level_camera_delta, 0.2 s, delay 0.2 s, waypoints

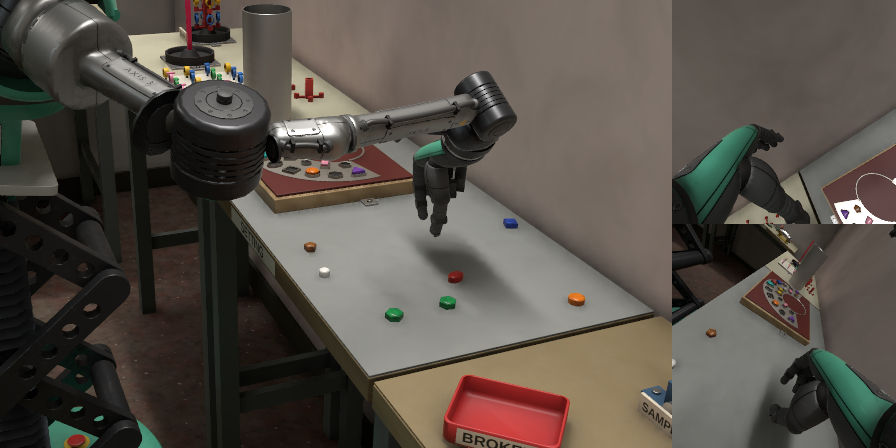R 141 507 1108, 0 100 3, -26 -3 97, 18, tips 15 24 124, 15 71 125, 6 43 74, -10 40 66, -22 39 60. L 19 192 1538, 0 100 0, -92 0 -39, 96, tips 15 12 123, 21 -106 124, 4 -106 125, -13 -107 122, -28 -104 102. Base. Camera 563, 1 42 91, 100 -3 0

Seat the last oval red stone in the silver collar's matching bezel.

R528523435500504500501t500499500i499500500m500500500r500500500l501501499 L500501500 B500499500
